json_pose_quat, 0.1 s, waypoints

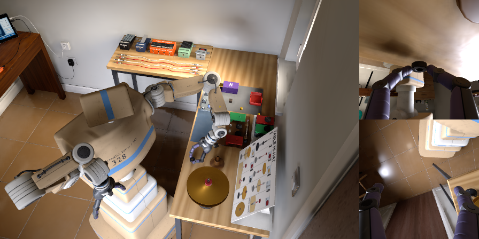R 247 -243 334, 0 0 -100, 0 100 0, 126, tips 0 -74 146, 0 74 147. L 271 278 27, -31 -54 -79, 87 -50 0, 25, tips 0 21 145, 0 -20 147. Base. Camera 811 -486 1467, -41 50 -76, 79 62 -2
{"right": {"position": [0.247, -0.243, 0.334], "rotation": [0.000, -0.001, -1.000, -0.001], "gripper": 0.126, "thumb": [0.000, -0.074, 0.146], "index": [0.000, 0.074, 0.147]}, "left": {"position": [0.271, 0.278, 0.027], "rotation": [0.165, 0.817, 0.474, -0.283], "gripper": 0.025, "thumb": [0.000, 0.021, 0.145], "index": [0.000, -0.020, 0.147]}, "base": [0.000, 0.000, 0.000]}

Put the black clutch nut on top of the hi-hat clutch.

{"right": {"rotation": [0.000, -0.001, -1.000, -0.002]}, "left": {"position": [0.281, 0.271, 0.064], "rotation": [0.165, 0.818, 0.473, -0.284], "gripper": 0.009, "thumb": [0.000, 0.018, 0.145], "index": [0.000, -0.015, 0.145]}}
